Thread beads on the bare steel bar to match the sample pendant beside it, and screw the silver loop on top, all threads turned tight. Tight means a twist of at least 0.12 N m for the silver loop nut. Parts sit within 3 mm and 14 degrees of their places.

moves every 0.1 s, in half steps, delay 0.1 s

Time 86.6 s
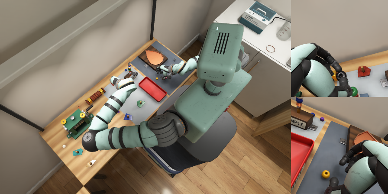C566 R530779412469593480446500584017t514519590i514560591m506537562e625733431 L468744380514593534592500461006t515475591i515450591m506464559e450706289

L502510498
L502518500
L502526500
L502538498
L502544498
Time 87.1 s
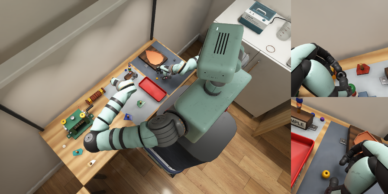C566 R530779412469593480446500584017t514519590i514560591m506537562e625733431 L468749380514593534592500461006t515475590i515450592m506464559e452710288

L502536498
L502522498
L502512498
L502506498
L502502498
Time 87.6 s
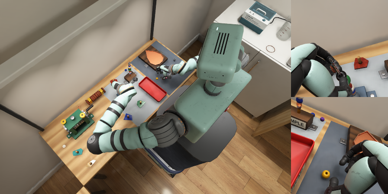C566 R530779412469593480446500584017t514519590i514560591m506537562e625733431 L468757380514593535592501461006t515475590i515450592m506464559e453713287

Li500501500
hold
L502498498t500501500i500499500
Lt500502500i500499500
Lt500503500i500498499
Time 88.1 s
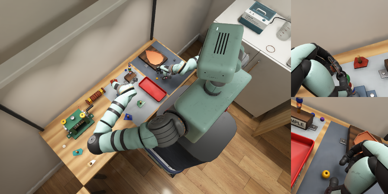C566 R530779412469593480446500584017t514519590i514560591m506537562e625733431 L468758380514593535592501461006t515475590i515449592m506464559e454714287

Lt500503500i500497500
Lt499506500i499493500m500500501
Li499492500m500500502
Lt499503500
Lm500500502
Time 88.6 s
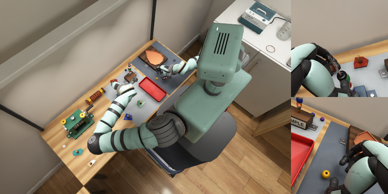C566 R530779412469593480446500584017t514519590i514560591m506537562e625733431 L468758380514593535592501461017t514482590i514441592m506464561e454714287

hold
hold
R496510496 L497482486
R490524495502502500500 L488468467500498500500e488466469
R490528495 L473478440500494500500e492458442
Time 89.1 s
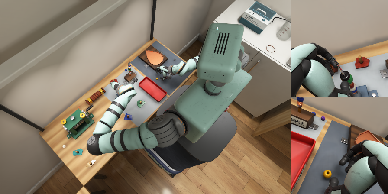C566 R529782412469593480446500584017t514519590i514560591m506537562e624735429 L467755377514593535592501461018t514482590i514440591m506464562e452710284

R490526495 L464494418502488500500e502458418
R492520495 L461506407502486500500e511456409
R496514494t500503500i500497500 L459514405500484500500e516454413
Rt500505500i500495500 L459518405500484500500e520448420
L459518407500484500500
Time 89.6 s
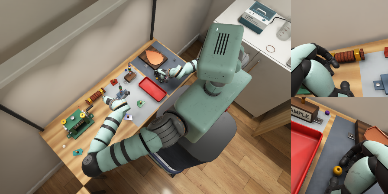C566 R527787411469593481446500584014t514521590i514557591m506537562e622737427 L456757352510592537596501474018t514482590i514440591m506464562e456697260

R502498500i500495500 L455516409500482500500
Rt500502500i500495500 L449516410500482500500
Rt500502500i500495500 L443518412500484500500
Rt501503500i501495500 L440518416500484500500
Rt500503500i500495500 L436516423500482500500
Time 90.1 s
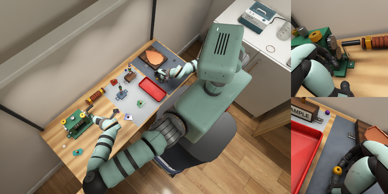C566 R527787411469593481446500584006t514525591i515550592m506537562e622737427 L441763327504592539599500489018t514482590i514440591m506464562e463681246

Rt500500499i500499499 L430516427500482500500
Rm500500499 L425516431500482500500
Rm500500498 L423516436500482500500
Rt500502500i500498500 L419516440502482502500e498496502
Rm500500498 L416516444502484502500e493506509
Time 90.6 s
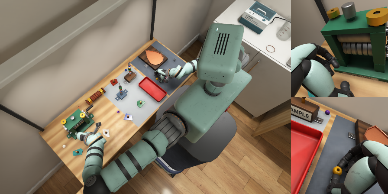C566 R527788411469593481446500584006t515524590i515550591m506537560e622737427 L419768309498591541600500506018t514482590i514440591m506464562e464677244

L414514448500484500500e496518502
Ri500498499 L414514448500482500500e492524505
L416518448500482502500
L422520456500484502500
L448526476
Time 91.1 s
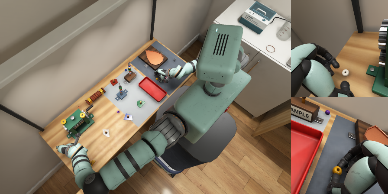C566 R527787411469593481447500584006t515525591i515549592m506537559e622738428 L395774294492591541598499521018t514482590i514440591m506464562e462683247

L475534494498496500500
L494522500
L502506500498498502500
L504498502
R502498500
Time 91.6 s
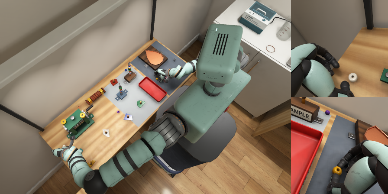C566 R527787411469593481446500584006t515525591i515549592m506537559e622738428 L391779293491591540597500523018t514482590i514440591m506464562e461689249

R502494500
R500476498500498500500e494490506 L502496500
R492454497e489488511
R469438486500494500500e465496511
R444432472500488500500e435504511
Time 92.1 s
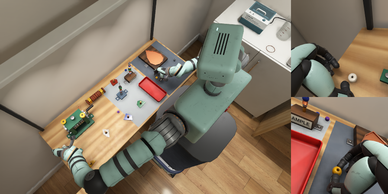C566 R523779409470593480444500583006t515525591i515549592m506537559e618736429 L392779293491591540597500523018t514482590i514440591m506464562e461689249

R427432467500484500500
R421434464500484500500
R421434464498484500500
R421434464498482502500e404486503
R423434464500482502500e402476501
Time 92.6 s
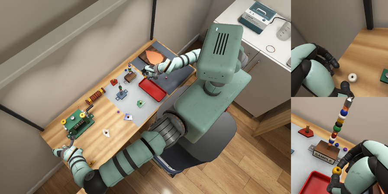C566 R501761399473593475432500573006t515525591i515549592m506537559e593736430 L391780293491591540597500523018t514482590i514440591m506464562e461689249

R423434464500484500500e403472495
R421434464500484500500e405468491
R421436464500484502500e409464489
R423438464500484502500
R427444463498486502500
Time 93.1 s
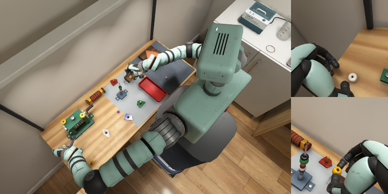C566 R479744389478593472421500562006t515525591i515549592m506537559e567726427 L391780293491591540597500523018t514482590i514440591m506464562e461689249

R447474466498490502500
R468502470500494502500
R485508483
hold
hold
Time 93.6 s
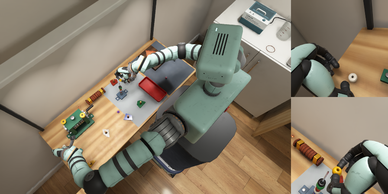C566 R470743382479593470418500558006t515525591i515549592m506537559e559723422 L391779293491591540597500523018t514482590i514440591m506464562e461689249

hold
hold
hold
R498498494
R493498488
R493498488
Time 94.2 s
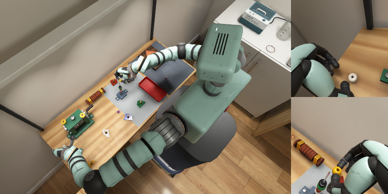C566 R469743381479593470418500558006t515525591i515549592m506537559e558723421 L391779293491591540597500523018t514482590i514440591m506464562e461689249

R497500490
R500502496
R502506500
R504508500
R504510500
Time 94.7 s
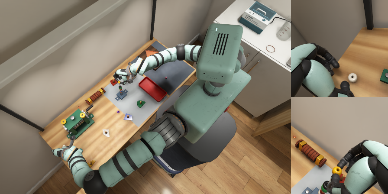C566 R468745380479593470418500558006t515525591i515549592m506537559e557724420 L391779293491591540597500523018t514482590i514440591m506464562e461689249

R502518500
R502526500
R504532500
R504534502
R504528502e504504500
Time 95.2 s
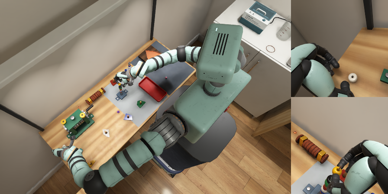C566 R468753380479593470418500558006t515525591i515549592m506537559e559727419 L391779293491591540597500523018t514482590i514440591m506464562e461689249

R504516500
R502508500
R502504500i500499499
Rt500501500i500499500
Rt500499500i500501500
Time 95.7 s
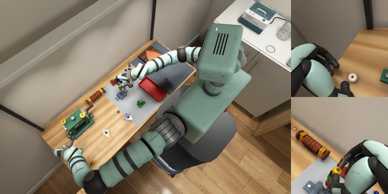C566 R468756380479593470418500558006t515525591i515550592m506537559e560727419 L391779293491591540597500523018t514482590i514440591m506464562e461689249

Rt500498500i500501500
Rt500498500i500502500
Rt500497500i500503500
Rt499494500i499507499m500500501
Rt499495500i499508500m500500502
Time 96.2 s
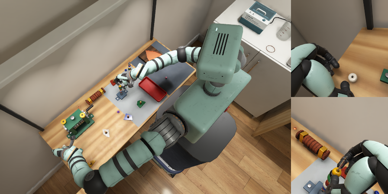C566 R468756380479593470418500558012t514521591i515554592m506537559e560727419 L391779293491591540597500523018t514482590i514440591m506464562e461689249

Rt500498500i499506500
Rm500500502
Rt500501500
hold
hold
R513484509 L498508506
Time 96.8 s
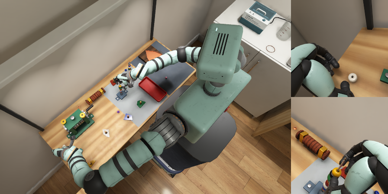C566 R468756380479593470418500558017t514519591i514560592m506537562e560727419 L391779293491591540597500523018t514482590i514440591m506464562e461689249

R525470516500502500500 L495520512
R551474512500504500500 L497524514
R579484504500506500500 L499524512
R594492499500508500500 L501518510
R596500503500508500500e565526515 L502512506t500497500i500503500
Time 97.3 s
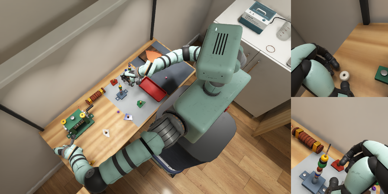C566 R484751383477593471421500561017t514519591i514560592m506537562e571732424 L390786297491591540597500523018t514482590i514440591m506464562e460696252

R586504528500508500500e570516527 L502504502t501495500i501505500
R570506557500510498500e573504535
R546508577498510498500e565490539 Li501505500
R528506584500508500500 Lt500498500i500505500
R517502571500506500500 Lt500498500i500505500
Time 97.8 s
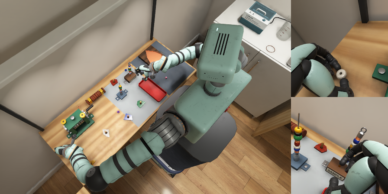C566 R499753398474593472427500568017t514519591i514560592m506537562e590732433 L390787297491591540597500523009t514477590i515447592m506464562e460697253

R512500549500504500500 Lt500497500i500505500
R506500524 Lt500497500i500505500
Lt500501500i500501500
R502496500 Lt500500499i500501499m500500499
Lm500500498
R502498500500502500500 L502494502t500497499i500502499
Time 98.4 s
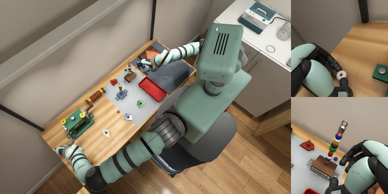C566 R500754405474593473428500569017t514519591i514560592m506537562e593730436 L390787297491591540597500523007t514476590i515450592m506464561e460697252

R504498500 L502474502
R504496500500500500500 L504450500500502500500m500500499
L506422504502504500500t500499500
L511400509502506500500
L519394517500510500500
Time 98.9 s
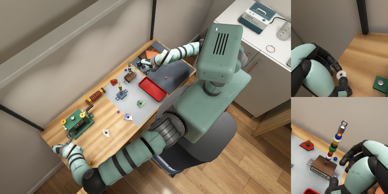C566 R500754405474593473428500570017t514519591i514560592m506537562e593730436 L391772298491591541598500521006t514475591i515450592m506464560e460684249

L528396524500512500500
L539404537500512500500
L550414548500514500500
L560428558500516498500
L569444567500518498500
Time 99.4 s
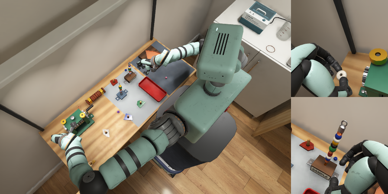C566 R500754405474593473428500570017t514519591i514560592m506537562e593730436 L402748309496591540600500509006t514475591i515450592m506464559e465665246

L574462573502518500500
R502498500 L576474575502518500500
L578484576500518498500
L580488576500518498500e483518515
L578490576502516500500e478524522
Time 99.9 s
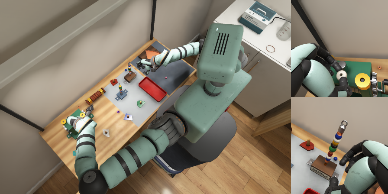C566 R500754405474593473428500570017t514519591i514560592m506537562e593730436 L422742329503591540600500493006t514475591i515450592m506464559e463665248

L578490576502516500500
L578490574500518500500
L578492574500518500500
L578492576502516500500
L578490576502516500500
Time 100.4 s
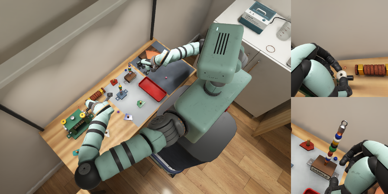C566 R500754405474593473428500570017t514519591i514560592m506537562e593730435 L443741351509591540597500477006t514475591i515450592m506464559e455677257

L578490576500516500500
L578490576500516500500e469550574
L576494575500516498500e474544582
L569498569500516498500
L550508554502510500500
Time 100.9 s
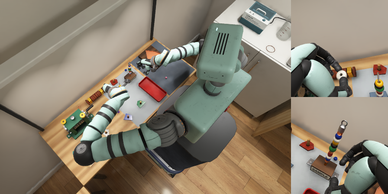C566 R500754405474593473428500570017t514519591i514560592m506537562e593730436 L463740372516591538593500463006t514475591i515450592m506464559e448691278

L531518538
L515512519
hold
L502498498
hold
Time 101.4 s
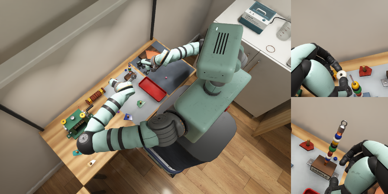C566 R500754405474593473428500570017t514519591i514560592m506537562e593730436 L467742377516591538592500461006t514475591i515450592m506464559e448697285

hold
L502498500
L502498506
L507498514
L507498516
L505500512
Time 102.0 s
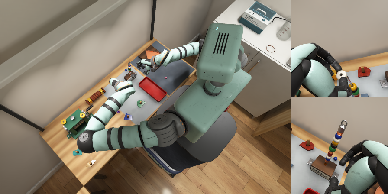C566 R500754405474593473428500570017t514519591i514560592m506537562e593730436 L468743379516591538592500461006t514475591i515450592m506464559e448698287

L505502508
L504504502
L502506498
L502508498
L502514500
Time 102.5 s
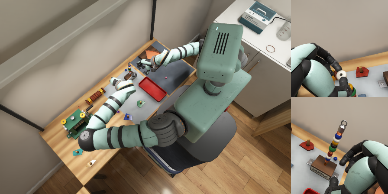C566 R500754405474593473428500570017t514519591i514560592m506537562e593730436 L468745380516591538592500461006t514475591i515450592m506464559e448700288

L502522500
L502526500
L502524500
L502518498
L502512498
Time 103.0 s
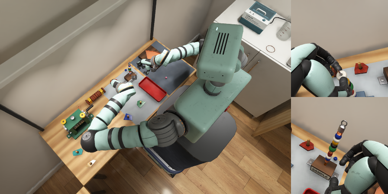C566 R500754405474593473428500570017t514519591i514560592m506537562e593730436 L468752380516591538592500461006t514475591i515450592m506464559e449704288

L502506500
L502502500
Li500501500
Lt501500500i500501500
Lt500501500i500499500
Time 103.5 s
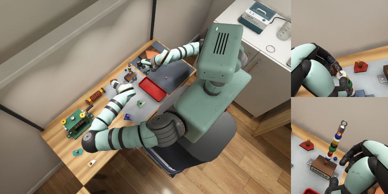C566 R500754405474593473428500570017t514519591i514560592m506537562e593730436 L468753380516591538592500461006t515475591i515450592m506464559e450705288

Lt500502500i500498500
Lt499503500i500497499
Lt499503500i499497500
Lt499507500i499491500m500500501
Lt500504500i499492500m500500502
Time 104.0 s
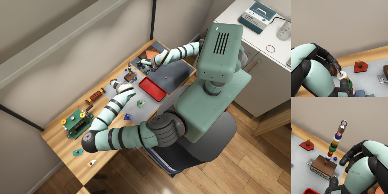C566 R500754405474593473428500570017t514519591i514560592m506537562e593730436 L468753380516591538592500461013t514480591i514445592m506464560e450705288

hold
Lm499500502
hold
hold
R501502510502494500500 L495482486
R500508524506488498500 L482468469498500500500e492458469
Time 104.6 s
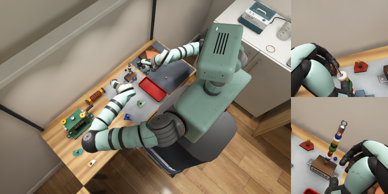C566 R500754406475593473427500568017t514519591i514560592m506537562e594730436 L467752379516591538592500461018t514482591i514439592m505464562e449704287

R499514542510482495500 L453476455e494446446
R498520556512474495500 L426494447498500502500e501446430
R495524565514470495500 L411506442496502502500
R491524563516470495500 L407510443
R482524555516470495500 L408512445498500502500
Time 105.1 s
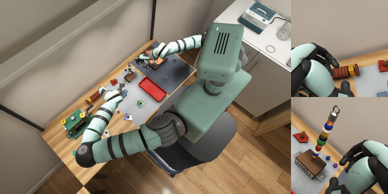C566 R499761421485597480413497548017t514519591i514560592m506537562e597721443 L447751365516592536592500461018t514482591i514439592m505464562e450689269

R473524544516468495500 L414512448496498502500
R462524531516468495500 L431508457
R451524522516468495500 L450506470
R441524510516468495500 L475502484
R436524501516470495500
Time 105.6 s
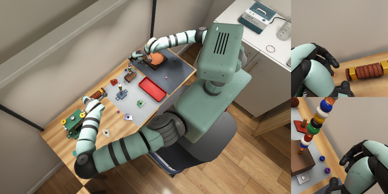C566 R487769430495599491402497519017t514519591i514560592m506537562e584716444 L430754355515593534592500461018t514482591i514439592m505464562e453684262

R436526497516472495500
R442530496514474495500
R464534497510482497500
R486534497504492500500
R500522498
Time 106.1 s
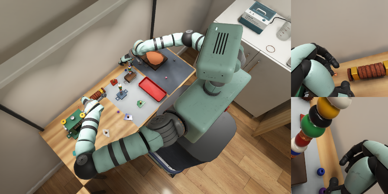C566 R474778429500600500400500500017t514519591i514560592m506537562e568716436 L430754355515593534592500461018t514482591i514439592m505464562e453684262

R504506500
hold
L502496500
R502498498
R499508492500498500500
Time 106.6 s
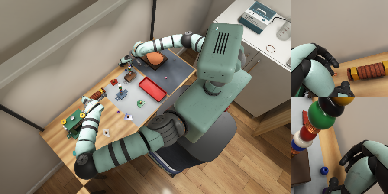C566 R474779429500600500400500500017t514519591i514560592m506537562e568716436 L430754355515593534592500461018t514482591i514439592m505464562e453684262

R499520486
R501524488
R502524494
R502522496
R504516500
